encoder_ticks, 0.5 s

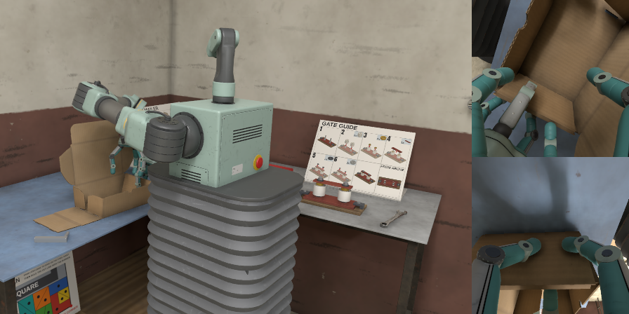R joints 82 41 -95 117 -118 76 88, 434 -93 43, 2 34 -94, -83 53 17, 32, tips 0 -22 146, 22 13 147, -21 12 147. L joints 101 -4 -106 76 -107 109 99, 466 -44 111, -12 21 -97, 53 84 12, 100, tips 0 58 147, 50 -29 147, -50 -29 146. Torso joints 338. Base. Camera -713 1006 590, 54 -80 -25, -82 -57 6
2986,2516,971,3383,709,2913,3055,32,0,-22,146,22,13,147,-21,12,147,3194,2005,837,2914,835,3293,3179,100,0,58,147,50,-29,147,-50,-29,146,338,0,0,2048

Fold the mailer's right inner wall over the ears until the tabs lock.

2985,2515,971,3379,710,2912,3052,15,0,-18,146,15,10,146,-19,11,146,3175,2010,831,2917,826,3279,3189,100,0,57,147,50,-29,147,-50,-29,146,338,0,0,2048
